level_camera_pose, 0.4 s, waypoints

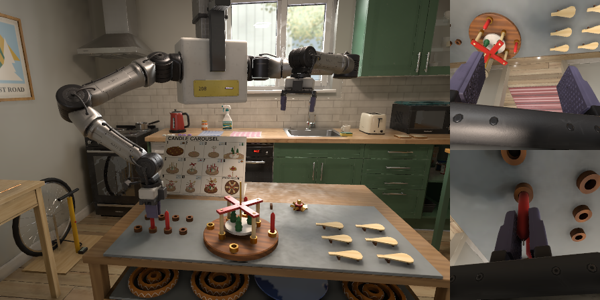R -254 418 830, 0 100 0, 12 0 99, 13. L 260 73 947, -7 99 -8, 90 3 -43, 90. Base. Camera 1360, 0 23 97, 100 1 0
R436605458500600500512500599013 L565518487493599492590503457090 B500500500

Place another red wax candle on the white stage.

R441589453501600500511500599007 L565518487492599492590503457090
